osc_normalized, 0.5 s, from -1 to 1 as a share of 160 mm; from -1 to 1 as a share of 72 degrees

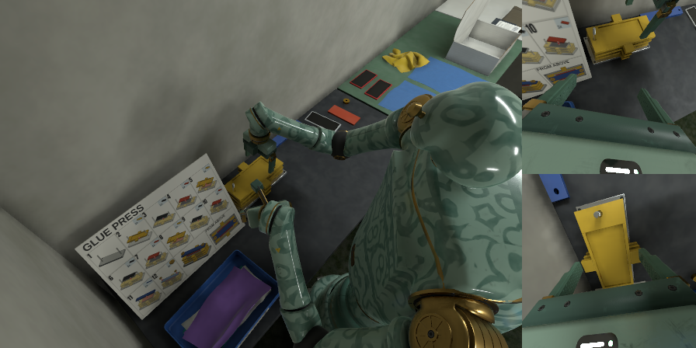R 475 -314 120, 1 0 -100, -86 51 -1, 101. L 414 -88 182, 28 -56 -78, -89 -46 1, 110. Base. Camera 315 383 992, 13 -59 -80, -98 -21 0

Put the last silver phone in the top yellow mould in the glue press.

[-0.037, -0.064, 0.049, -0.001, 0.000, -0.096, -0.79, 0.000, 0.000, 0.000, 0.000, 0.000, 0.000, -1.00, 0.000, 0.000, 0.000]
